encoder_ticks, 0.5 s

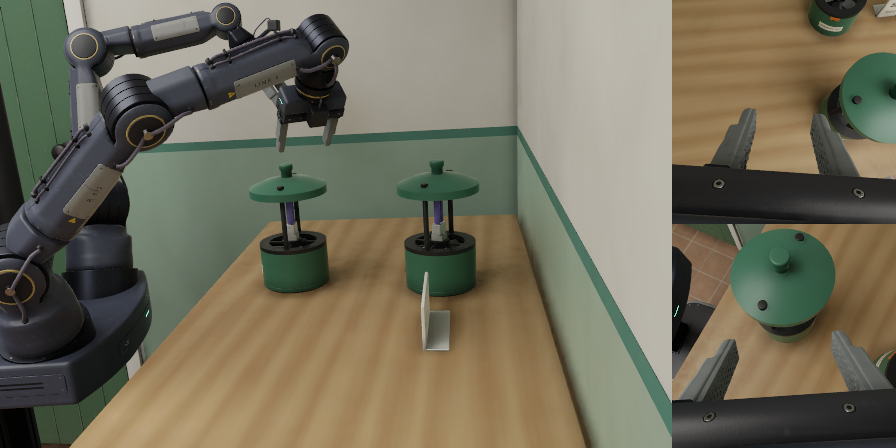R joints -12 47 20 37 5 102 98, 536 4 321, -23 57 -79, 93 37 0, 80. L joints -44 -1 -51 79 -1 69 145, 480 328 364, 53 -22 -82, -38 -92 0, 46. Torso joints 435. Camera 617 -1289 526, -3 96 -27, 100 0 -8
1908,2586,2277,2472,2107,3211,3166,80,1550,2037,1473,2949,2034,2833,3697,46,435

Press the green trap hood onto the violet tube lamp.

done
